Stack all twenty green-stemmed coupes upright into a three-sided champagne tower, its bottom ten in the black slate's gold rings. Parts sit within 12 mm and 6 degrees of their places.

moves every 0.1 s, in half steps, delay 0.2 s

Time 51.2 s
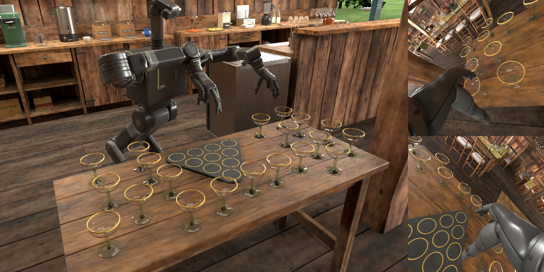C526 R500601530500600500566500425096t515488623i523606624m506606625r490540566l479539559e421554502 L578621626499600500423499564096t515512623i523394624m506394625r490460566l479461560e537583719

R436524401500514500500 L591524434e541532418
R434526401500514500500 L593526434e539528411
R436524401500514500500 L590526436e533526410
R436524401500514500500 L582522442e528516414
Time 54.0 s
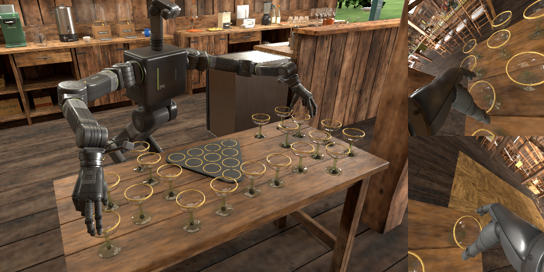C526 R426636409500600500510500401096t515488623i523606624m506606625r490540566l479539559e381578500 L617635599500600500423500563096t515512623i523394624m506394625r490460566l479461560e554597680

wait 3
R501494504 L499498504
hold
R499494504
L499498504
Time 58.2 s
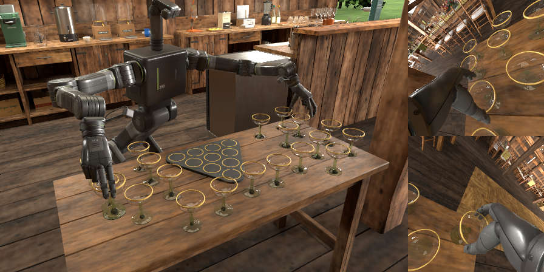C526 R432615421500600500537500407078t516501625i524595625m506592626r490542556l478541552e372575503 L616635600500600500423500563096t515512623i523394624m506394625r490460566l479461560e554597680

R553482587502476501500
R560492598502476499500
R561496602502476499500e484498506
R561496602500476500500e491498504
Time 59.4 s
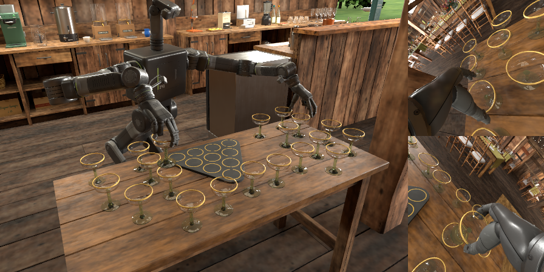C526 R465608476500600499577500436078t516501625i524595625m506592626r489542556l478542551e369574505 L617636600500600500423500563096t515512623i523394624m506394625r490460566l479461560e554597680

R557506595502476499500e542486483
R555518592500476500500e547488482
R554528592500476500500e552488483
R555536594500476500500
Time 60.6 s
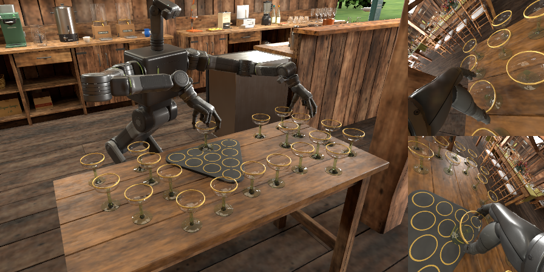C526 R499624533500600500598500480078t516501625i524595625m506592626r490542556l478542551e405569497 L617636600500600500423500563096t515512623i523394624m506394625r490460566l479461560e554597680

R511528522501482498500
R504522509501488498500
R499514504501494498500
R499506502
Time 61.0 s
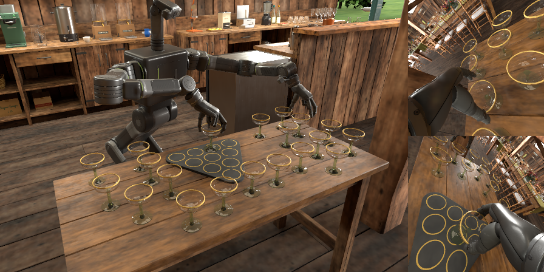C526 R503631541500600499600500494078t516501625i524595625m506592626r490543556l478542551e414571497 L617636600500600500423500563096t515512623i523394624m506394625r490460566l479461560e554597680

R498500499500498500500
hold
hold
L498496499
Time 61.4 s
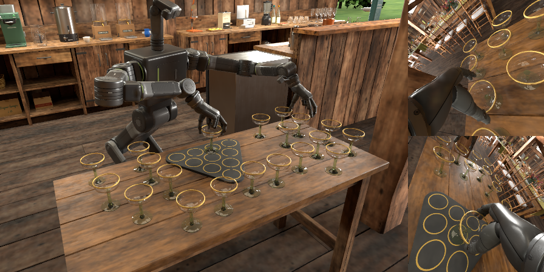C526 R504633541500600500600500496078t516501625i524595625m506592626r490543556l478542551e414573497 L617635600500600500423500563096t515512623i523394624m506394625r490460566l479461560e554597680

hold
hold
R496498499
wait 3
R499512498 L498510501
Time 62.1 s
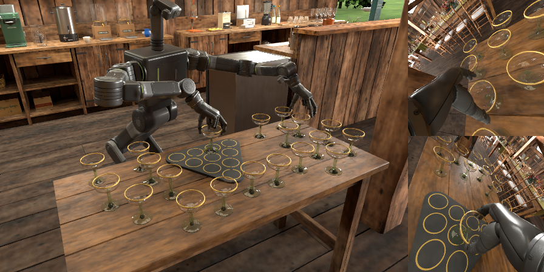C526 R503633541500600499600500496078t516501625i524595625m506592626r490543556l478542551e414573497 L617635600500600500423500563096t515512623i523394624m506394625r490460566l479461560e554597680

R501526496 L499524504
R501536498501500498500 L499532504
R500532500499500498500 L498528501
R498524499 L496520499
R498514501 L498512501
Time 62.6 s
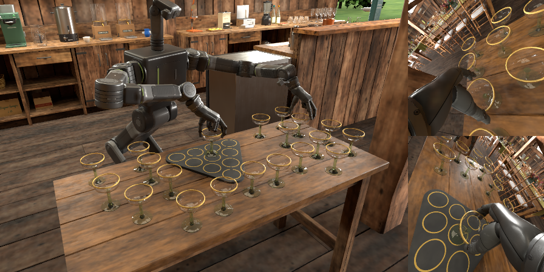C526 R504637540501600500600499496078t516501625i524595625m506592626r490543556l478542551e414575497 L617640600500600500423500563096t515512623i523394624m506394625r490460566l479461560e554599680

hold
hold
L498498499
hold
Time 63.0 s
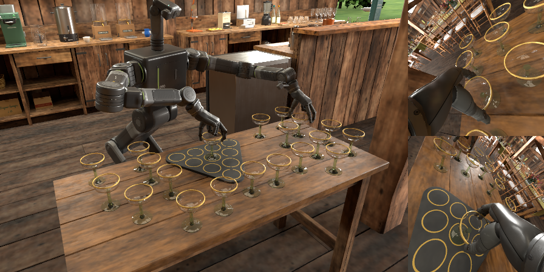C526 R504641540502600499600498496078t515501625i524594625m506592626r490543556l478542551e415578497 L617643600500600500423500563096t515512623i523394624m506394625r490460566l479461560e553600680

hold
hold
hold
L496494499
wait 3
R498498499
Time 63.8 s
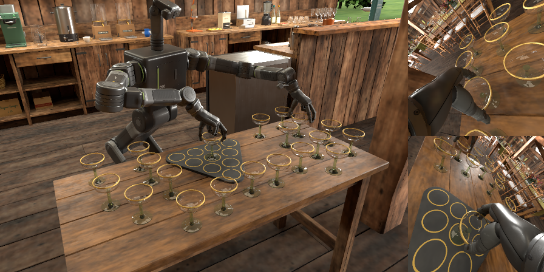C526 R504641540502600499600498496078t515501625i524594625m506592626r490543556l478542551e415578497 L617643600500600500423500563096t515512623i523394624m506394625r490460566l479461560e553600680

hold
Rt503541496i496474500
R498498501
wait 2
R498498499
hold
Rt501539497i498475500m501483498 Li501502501
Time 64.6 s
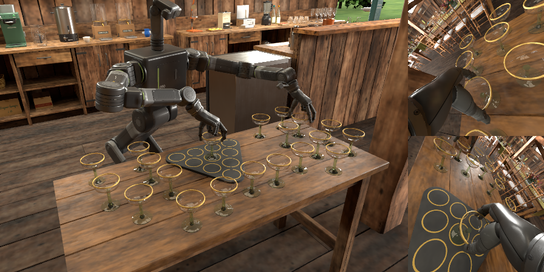C526 R504641540501600499600498496078t516500625i523595625m506592626r490543556l478542551e415578497 L617643600500600500423500563096t515512623i523394624m506394625r490460566l479461560e553600680

Rt500519500i499488501m501492499 Lt500494501i500509501m500506500
R498500499500502500500t500499500i500500501m500500501 Lt500489501i500514501m500512500
R498502501i500501500m500501500 Lt500489501i500512500m500512500
R498502501500500500500t500499500i499501500m500502500 Lt500492500i500501500m500511500
Rt500500501i499501500m500502500 Lt501483502i500505501m500505500r500500498l500499498
Rt500499501i499502501m500503500 Lt501467501i499515502m500512500r500500497l500500497
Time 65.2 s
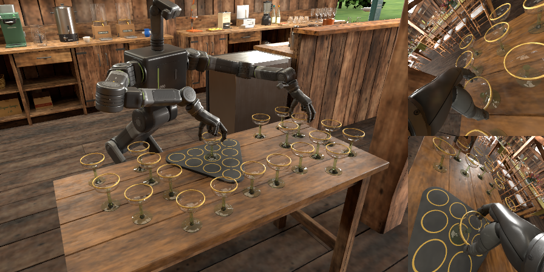C526 R504641540502600499600498495083t516497624i524597625m506593626r490543556l478542551e415578497 L617643600500600500423500563084t515504624i524406625m506404625r490460566l479461560e553600680

R498498499t500493500i500505501m500510500r500500503l500500502 Lt502455497i498523501m500519499
R498494499t500491498i500505500m500511500r500499504l501498505 Lt502458496m500520498r500500497l501500497
R498486499t500492497i501506498m500508499r500498507l501497505 L498496499t502458494i498527499m500524497r500500497
R498476499r500499504l501498505 L498492499r500500497l501499498
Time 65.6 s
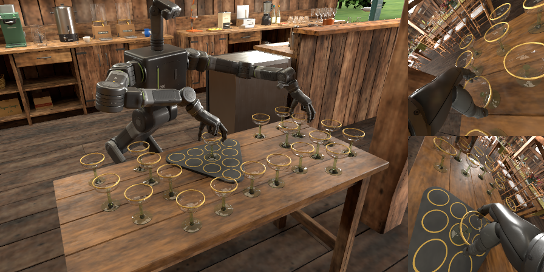C526 R504641540501600499600499496093t515492624i523602625m506598626r490543556l478542551e415578497 L617643600500600500423500563079t515499625i524405626m506404626r490460564l479461557e553600680

R499464498t499500500i501502499r500500503l500500503 L498484499r500500497l500500498
R498454491t500502501i500499501r500500502l500500502 L498472499501502498500
R499458473500504500500r500500502l500500502 L496456499501506498500t503457495m500522497r500500497l500500498
R502468449500508500500 L492440498500510500500t503458495i498524499l500499498
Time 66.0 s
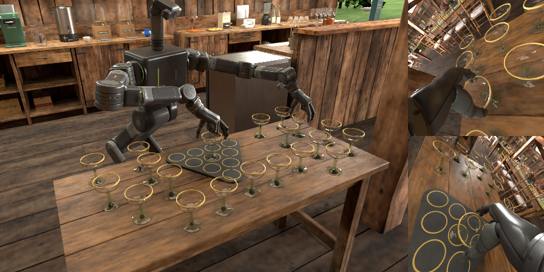C526 R504637540501600499600498496096t515485622i524608623m506606625r490542563l478540557e414576497 L617642600500600500423500563078t515499624i524406625m505405625r490460561l479460555e554600680

R505484422502516501500r500499501 L482422489500512500500t503459496i498524500m501521498r500499498
R506492402502522501500r500499501 L470408479500512500500
R505500391502526501500 L460400470500512500500t502461496i498523500m501520498r499499499l500499499
R506502390500528500500r500499501 L455402469500512500500
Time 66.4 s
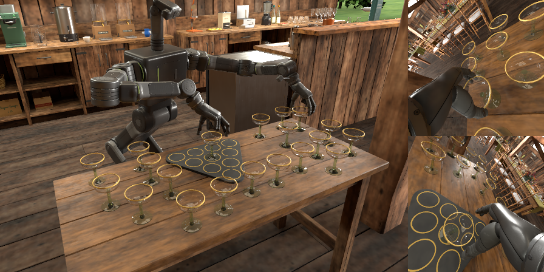C526 R505631531501600499600499491096t515488623i524604625m506606625r490541565l478539559e410573497 L616632599500600500426500568078t515499624i524406625m505405625r491460558l479460552e554596680

R508502390499528502500e494496500 L448416463500514500500
R508500390499528502500 L441436459500514500500r500499499l500499499
R508498390500528500500 L429460449500512500500t502462497
R508502390500528500500 L419480440500512500500r500498499
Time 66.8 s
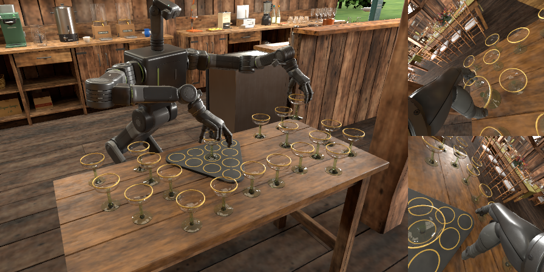C526 R507631509500600500596500472096t515488623i523604625m506606625r490540566l478539559e407574496 L607613593500600500433500574078t515499624i524406625m506405625r490459557l478459551e556591676

R509500393498528499500 L411492432500512500500e504500462
R507500392498528499500 L409496431500512500500e503500457
R507500392498528499500 L407498433499512502500e502500455
R509500393498528499500 L408498433499512502500t503460496i498524500e499502450
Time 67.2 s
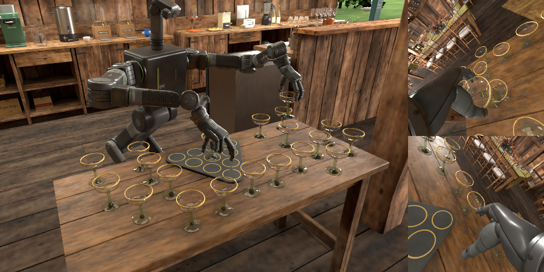C526 R509632487499600501589501454096t515488623i523604625m506606625r490540566l478539559e409574497 L593608581501600500439500579078t515499624i524406625m506405625r490457556l478458551e557589670

R507502400498528499500 L410508436500512500500e498506448
R506504412498528499500 L412516436500512500500e495510445
R504508435498526499500 L412526436500514500500
R504510455498524499500 L412528436499514502500
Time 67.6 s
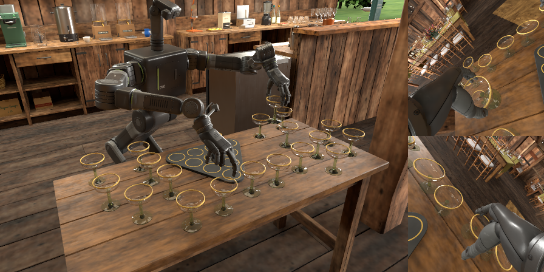C526 R512632465499600501578501438096t515488623i523604625m506606625r490540566l478539559e415575497 L575609567500600500446500584078t515499624i524406625m506405625r490457556l478458550e557590661

R501512473498518499500 L410532436499512502500
R502508486498510499500 L410532434500512500500
R500504494 L410532434498512499500
R500500500500502500500 L410532436498512499500e477514433
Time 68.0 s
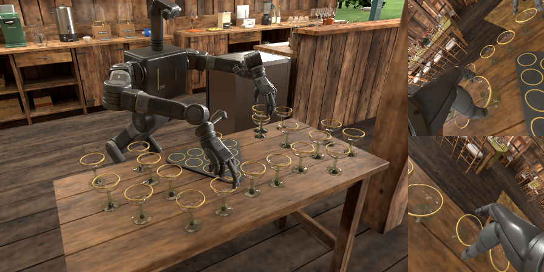C526 R513635455500600501567501426096t515488623i523604625m506606625r490540566l478539559e421577498 L557615553500600500454500589078t515499624i524406625m506405625r490457556l478458550e555593649

L410532436500512500500e473512432
L412530436500512500500t503461497e468510429
L420530443500512500500
L436528453498512499500
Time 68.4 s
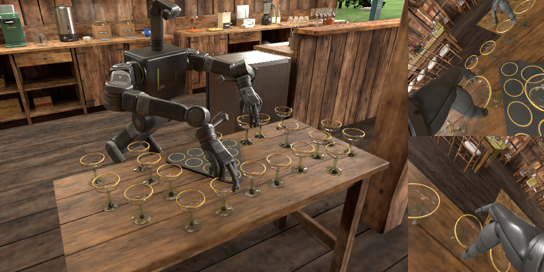C526 R513636453500600501566501425096t515488623i523604625m506606625r490540566l478539559e422577498 L540622540500600500461500592078t515499624i524406625m506405625r490457556l478458550e551596636

L455528469498512499500
L474528482498510499500t502459496i497524500m500521498
L487524494499508502500t502458495i497525500m500522497
L494518498499506502500t502457495i497526500
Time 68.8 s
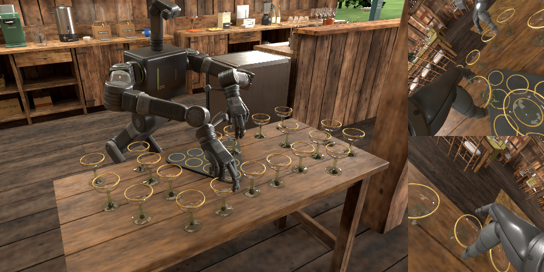C526 R513636453500600501566501425096t515488623i523604625m506606625r490540566l478539559e422577498 L527629529500600500469500595078t516499624i524406625m506405625r490457556l478458550e545599625

L498508501
Lt502458495
hold
hold
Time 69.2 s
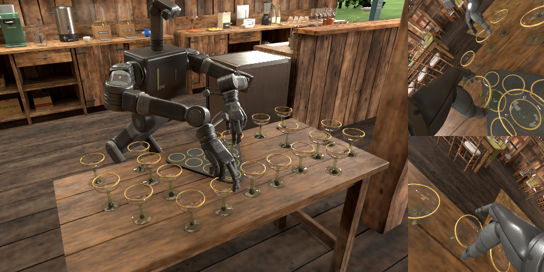C526 R513636453500600500566501425096t515488623i523604625m506606625r490540566l478539559e422577498 L525633528500600500473500596078t516499624i523406625m506405625r490457556l478458550e544601625

hold
hold
L501498504
R501496504 L503498505
Lt501459496i498525500m501521498
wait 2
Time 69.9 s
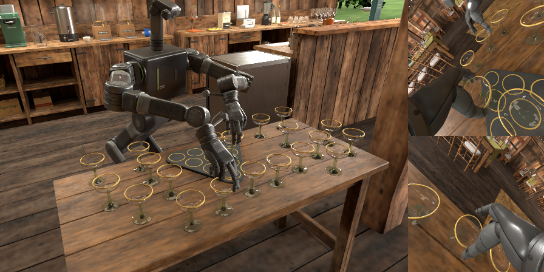C526 R513636453500600501566501425096t515488623i523604625m506606625r490540566l478539559e422577498 L525633528500600500473500596078t516499624i523406625m506405625r490457556l478458550e544602625

Lt502458495m501522497
R499502504 L497500503501500498500
R501512504 L496512505
R502522507498500499500 L496524507499500498500
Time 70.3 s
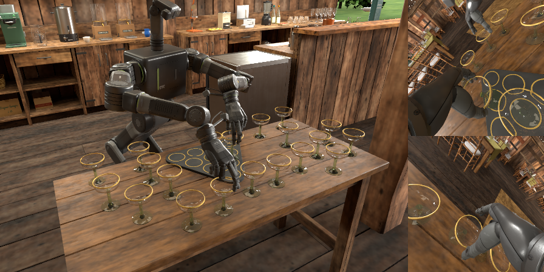C526 R513636454500600501566501425096t515488623i523604625m506606625r490540566l478539559e422577498 L525633528500600500473500596078t515499624i524406625m506405625r490457556l478458550e544602625

R502526507 L498528506499500498500
R501524504 L497524503499500498500
R499514502 L498516501499500498500
R499508502 L497510503
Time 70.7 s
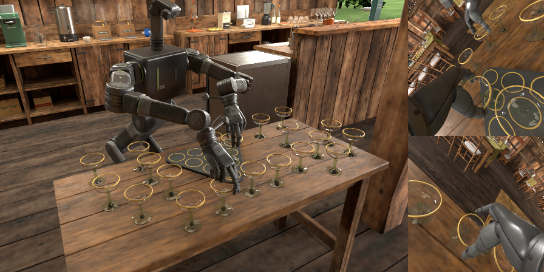C526 R513640454500600500566500425096t515488623i523604625m506606625r490540566l478539559e423579498 L525637529501600500473500596078t515499624i524406625m506405625r490457556l478458550e544604626

R499502504
hold
hold
hold
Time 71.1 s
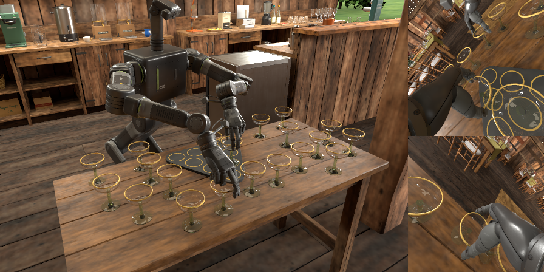C526 R513642454500600500566500425096t515488623i523605625m506606625r490540566l478539559e423580498 L524640529502600499473501596078t515499624i524406625m506405625r490457556l478458550e543606626

Rt500505501i500499500m500498500 Lt502463497i498523500m500519498
Rt500511501m500493500 L501500502t501483501i499510501m500509500
Rt500515501m500487500 Lt500501500i500500501m500500501
Rt499507500m500487500 Li500499500m500499500
Rt500507502i500497501m500498501 Lt500501500i500499500m500498500
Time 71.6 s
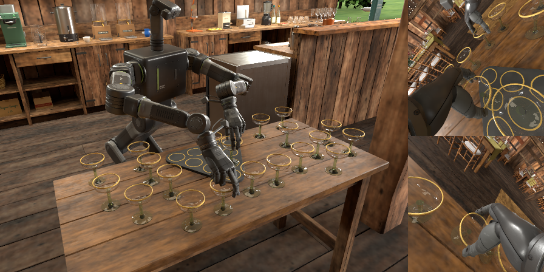C526 R513642454500600500566500425092t516495624i523602625m506601625r490540566l478539559e423580498 L524640529502600499473501596080t515500624i524406625m506405626r490457556l478458550e543606626

Rt501523501i500487503m500494500r500501498l501500498 L499500502500498500500t500501500i500499500m500498500
Rt502541498i499479504m500486500r500500497 L499496502t500503500i500497500m500496500
Rt503545495i499478503m500481498r500500497l501500497 L499490502t500509499i499493500m500491500r500502504l500502504
R499496502t503543493i499475502m500478497r500500497 L501480502t500510498i499492498l500501503
